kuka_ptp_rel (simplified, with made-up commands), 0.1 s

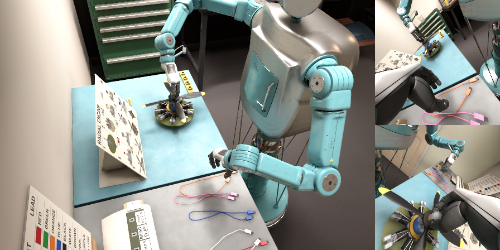R joints 101 54 -117 104 123 -40 -59, 428 -184 146, 0 3 -100, 7 100 3, 16, tips 16 32 124, 21 62 125, 4 63 125. L joints 12 35 -2 117 70 -94 -47, 370 240 113, 0 0 -100, -26 97 0, 40, tips 15 -19 124, 21 -74 126, 4 -74 125. Torso joints 360. Base. Camera 676 766 962, -22 -66 -72, -95 30 2

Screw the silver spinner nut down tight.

R: PTP_REL {A1 2.39, A2 0.38, A3 -3.28, A4 2.62, A5 -5.54, A6 4.29, A7 9.53}
R: GRIP(0.9)
R: SET_middle({middle_x 0.4, middle_y -1.0, middle_z -1.0})
L: PTP_REL {A1 -0.04, A2 0.00, A3 0.01, A4 0.06, A5 -0.01, A6 0.01, A7 0.02}
